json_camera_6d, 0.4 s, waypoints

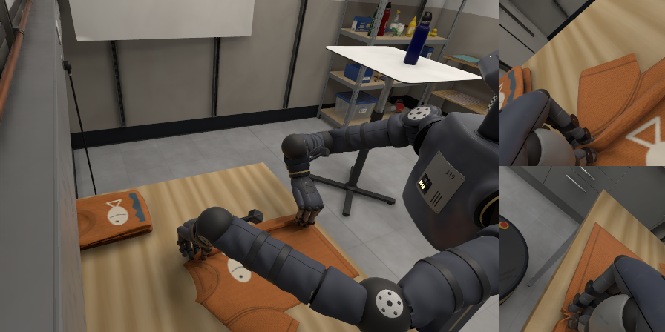R 167 159 912, -10 82 56, 45 54 -71, 0, tips 14 37 125, 22 50 126, 2 51 125, -12 47 121, -27 49 109. L -118 216 774, -10 83 55, 45 53 -71, 0, tips 16 -37 125, 22 -50 126, 5 -51 126, -12 -47 122, -28 -49 110. Base. Camera 637, 11 -83 -55
{"right": {"position": [0.167, 0.159, 0.912], "rotation": [0.888, -0.175, 0.426, 0.448, 0.540, -0.713], "gripper": 0.000, "thumb": [0.014, 0.037, 0.125], "index": [0.022, 0.050, 0.126], "middle": [0.002, 0.051, 0.125], "ring": [-0.012, 0.047, 0.121], "little": [-0.027, 0.049, 0.109]}, "left": {"position": [-0.118, 0.216, 0.774], "rotation": [0.885, -0.177, 0.430, 0.453, 0.535, -0.713], "gripper": 0.000, "thumb": [0.016, -0.037, 0.125], "index": [0.022, -0.050, 0.126], "middle": [0.005, -0.051, 0.126], "ring": [-0.012, -0.047, 0.122], "little": [-0.028, -0.049, 0.110]}, "base": [0.000, 0.000, 0.000]}

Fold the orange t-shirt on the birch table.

{"right": {"position": [0.174, 0.147, 0.894], "rotation": [0.887, -0.176, 0.426, 0.449, 0.538, -0.713], "gripper": 0.000, "thumb": [0.022, 0.084, 0.096], "index": [0.017, 0.023, 0.111], "middle": [0.005, 0.038, 0.118], "ring": [-0.012, 0.047, 0.122], "little": [-0.027, 0.049, 0.109]}, "left": {"position": [-0.113, 0.203, 0.755], "rotation": [0.885, -0.177, 0.430, 0.453, 0.535, -0.713], "gripper": 0.000, "thumb": [0.022, -0.082, 0.097], "index": [0.018, -0.023, 0.111], "middle": [0.005, -0.037, 0.118], "ring": [-0.012, -0.047, 0.122], "little": [-0.028, -0.049, 0.110]}, "base": [0.000, 0.000, 0.000]}
